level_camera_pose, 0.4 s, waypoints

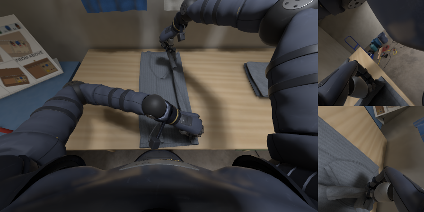R 55 373 591, 20 94 28, -96 14 23, 0, tips 14 41 125, 22 51 126, 4 51 126, -12 47 122, -28 49 109. L 134 437 115, 28 96 -3, -93 28 22, 0, tips 16 -43 123, 16 -57 125, 4 -53 124, -12 -49 122, -28 -51 109. Base. Head 0 60. Camera 1291, 0 87 50, 100 0 0
R514593398520594528404514523000t500500500i500500500m500500500r500500500l500500500 L534609279528596497407528522000t500500500i500500500m500500500r500500500l500500500 B500500500 E500500

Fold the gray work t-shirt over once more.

R506600398526591531404520522000t505536482i497480491m501490494 L531611279533594497408533522000t503474487i503519492m501507497l500499500
